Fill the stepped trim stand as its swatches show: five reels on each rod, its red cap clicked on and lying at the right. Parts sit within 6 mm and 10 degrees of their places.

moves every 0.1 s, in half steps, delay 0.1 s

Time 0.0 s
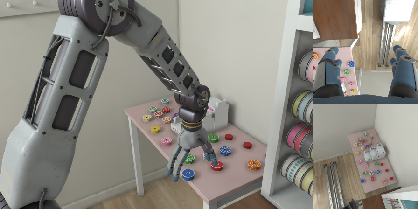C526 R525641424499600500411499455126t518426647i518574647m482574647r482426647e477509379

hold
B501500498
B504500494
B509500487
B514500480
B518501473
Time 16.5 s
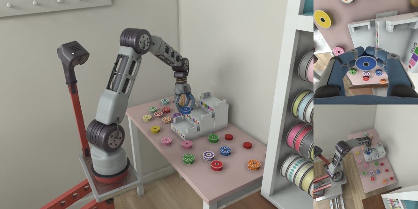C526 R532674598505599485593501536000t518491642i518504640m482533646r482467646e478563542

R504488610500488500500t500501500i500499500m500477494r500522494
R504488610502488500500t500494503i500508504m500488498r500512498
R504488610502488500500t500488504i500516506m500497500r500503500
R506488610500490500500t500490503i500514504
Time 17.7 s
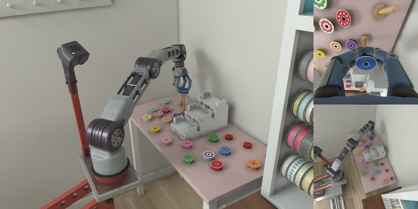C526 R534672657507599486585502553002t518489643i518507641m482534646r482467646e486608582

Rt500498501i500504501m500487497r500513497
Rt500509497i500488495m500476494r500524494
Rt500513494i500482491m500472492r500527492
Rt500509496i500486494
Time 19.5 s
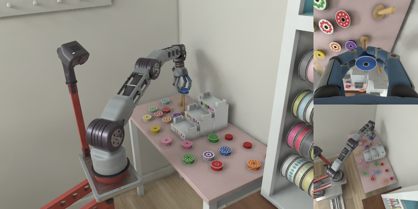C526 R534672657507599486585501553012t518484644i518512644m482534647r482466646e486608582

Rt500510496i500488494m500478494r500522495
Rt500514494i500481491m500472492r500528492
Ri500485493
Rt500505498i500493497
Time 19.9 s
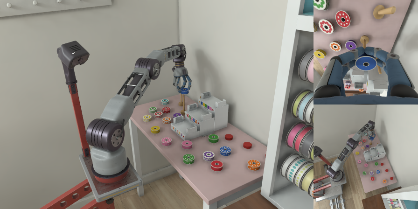C526 R534672657507599486585501553000t518492642i518504639m482533646r482467646e486608582

Rt500499501i500502502m500481496r500519496
Rt500492503i500511505m500492499r500508499
Rt500489504i500515506m500497500r500503500
R500498500t500495501i500507502m500490498r500510498
R500488500t500506497i500492496m500479495r500521495
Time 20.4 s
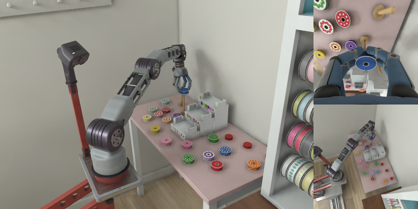C526 R534672657507599486585501553015t518483645i518514644m482534647r482466647e486608582

R498484498500500498500t500513494i500482491m500472492r500528492
R494492496t500511496i500485493m500473492r500527492
R490504495498500498500t500505498i500492497
R494514496498500498500t500499501i500501501m500480495r500520495
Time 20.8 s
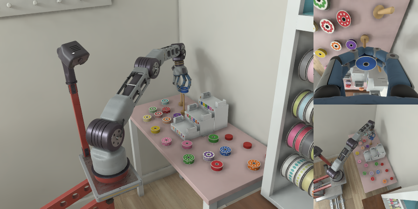C526 R534670656508599486585501553000t518492641i518504639m482533646r482467646e485606581

R496514498t500493503i500510504m500490498r500509498
Rt500489504i500515506m500497500r500503500
Rt500495502i500507503m500490498r500510498
R500502500t500506498i500493497m500479495r500521495
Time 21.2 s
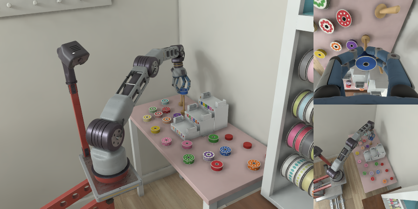C526 R533672656509598485585500553014t518484645i518514644m482534647r482466646e484605581

Rt500513495i500482492m500472492r500528492
Rm500473492r500527492
Rt500505497i500492496
Rt500499500i500501500m500481495r500519495
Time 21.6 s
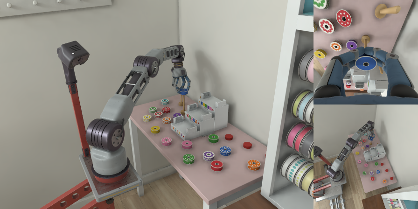C526 R533672656509598485585500553000t518492642i518504640m482533646r482467646e484605581

Rt500491503i500511504m500492499r500508499
Rt500489504i500516506m500497500r500503500
Rt500492503i500511504m500494499r500505499
Rt500504498i500496498m500483496r500517496
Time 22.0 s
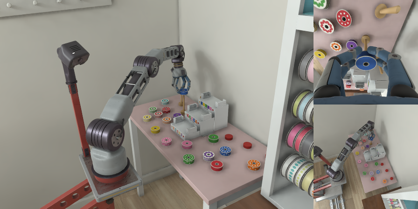C526 R533672656509598485585501553018t518482645i518516645m482534647r482466647e484605581

Rt500514494i500481491m500473492r500527492
R500502500m500473492r500527492
R500506500498500498500t500507497i500489495
R500510500t500500501i500499501m500479495r500521495
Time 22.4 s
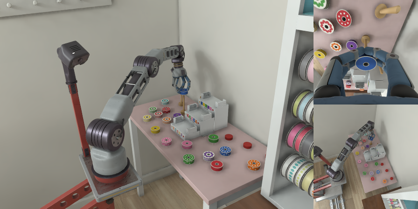C526 R533673656509598485585500553000t518492641i518504639m482533646r482467646e484605581

R498510502t500493503i500509504m500490498r500510498
R500508500t500489504i500515506m500497500r500503500
R500508500t500494502i500509503m500491499r500508499
R500506500t500505498i500494498m500480496r500519496
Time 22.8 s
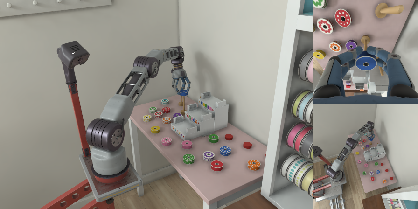C526 R533675656509598484585500553016t518483645i518515644m482534646r482466646e484606581

R500506502t500513495i500482492m500472492r500527492
R500506500m500473492
R500504500i500491495
Rt500501500i500499500m500479495r500521495
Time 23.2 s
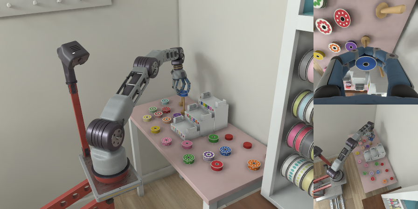C526 R533676656510598484585500553000t518492642i518504640m482533646r482467646e484606582

Rt500493502i500509503m500490498r500511498
Rt500488504i500516506m500497500r500503500
Rt500491503i500513504m500496499r500504500
Rt500502499i500498499m500484496r500515497
Rt500513495i500483492m500474493r500526493
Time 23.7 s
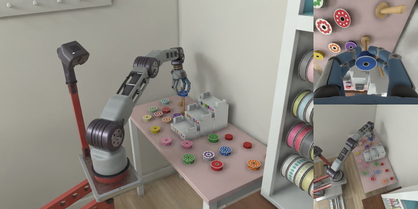C526 R533676656510598484585500553019t518482645i518517645m482534647r482466646e484606582

Rt500514494i500481491m500473492r500528492
R500508500t500508497i500488495
R500520500498500500500t500501500i500497500m500477494r500524494
R500542500t500495503i500507504m500488498r500513498
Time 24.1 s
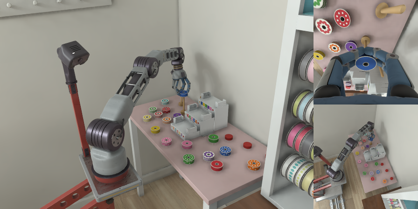C526 R533676656510598484585500553000t518492641i518504639m482533646r482467646e484606582

R500560500t500489504i500516506m500497500r500503500
R500572500i500514505m500497500
R500578500t500499500i500502501m500488498r500512498
R500578500t500510496i500486494m500477494r500523494
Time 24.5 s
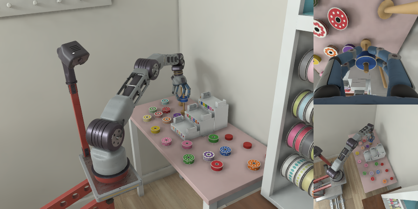C526 R533688656509598483585501553017t518483645i518515645m482534647r482466647e485609583

R500574498t500514494i500480491m500473492r500528492
R500558500i500485493r500527492
R500538500t500504498i500494497
R500520500t500498501i500502501m500482496r500518496
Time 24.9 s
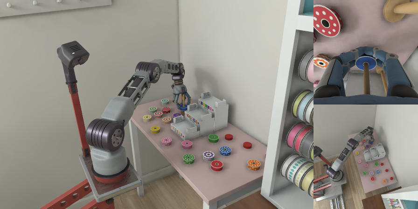C526 R533704656509598483585501553000t518492642i518503640m482533646r482467646e486615585

Rt500491504i500512505m500493499r500507499
Rt500489504i500515506m500497500r500503500
Rt500494502i500510503m500493499r500507499
Rt500505498i500494497m500482496r500518496
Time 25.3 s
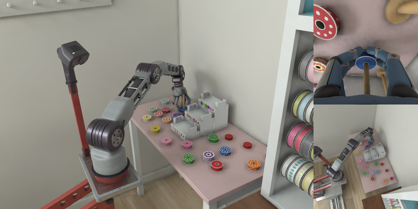C526 R533705656509598483585501553016t518483645i518514645m482534647r482466647e486615585

Rt500514494i500481491m500472492r500528492
Rm500473492r500527492
Rt500505498i500491496m500475493r500525493
R500502500t500489503i500510504m500487497r500513497
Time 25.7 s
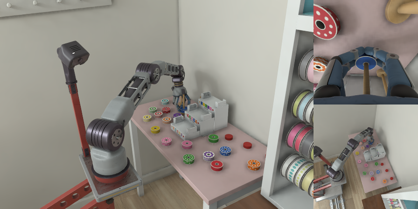C526 R533705656509598483585501553000t518492641i518504640m482533646r482467646e486615585

Rt500472505i500532507m500504500r500496500
Rt500466504i500541506m500513500r500487500
Rt500473502i500534503m500514500r500486500
Rm500512500
